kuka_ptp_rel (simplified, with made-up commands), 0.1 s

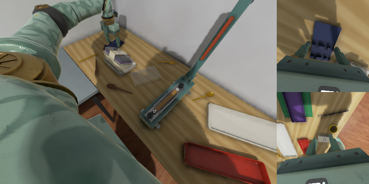R joints 136 96 -89 130 -130 139 -143, 402 -416 175, -1 0 -100, -81 -58 0, 40. L joints 100 70 -78 56 -126 105 -35, 570 624 28, -1 0 -100, 20 -98 0, 81. Torso joints 73. Base. Camera 253 49 422, 36 37 -86, 72 -69 0

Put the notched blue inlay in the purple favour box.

L: PTP_REL {A1 0.00, A2 0.03, A3 0.00, A4 -0.04, A5 0.02, A6 -0.01, A7 -0.07}
L: GRIP(78.0)
